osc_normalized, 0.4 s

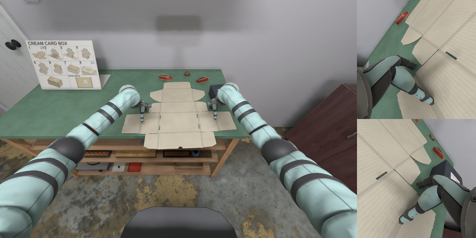R 643 -190 845, -17 -1 -99, 98 5 -17, 81, tips 13 -10 103, 18 89 104, 3 90 105. L 622 204 842, -18 -1 -98, -98 -5 18, 81, tips 13 10 103, 18 -89 104, 3 -89 105. Base. Head 1 44. Camera 128 0 1390, 65 1 -76, 1 -100 0

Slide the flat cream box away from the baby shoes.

[0.002, -0.001, -0.030, 0.000, 0.000, 0.000, -1.00, 0.000, 0.000, 0.000, 0.000, 0.000, 0.000, 0.000, 0.000, 0.000, 0.000, 0.002, -0.032, 0.000, 0.000, 0.000, -1.00, 0.000, 0.000, 0.000, 0.000, 0.000, 0.000, 0.000, 0.000, 0.000, 0.000, 0.000, 0.000, 0.000, 0.000]
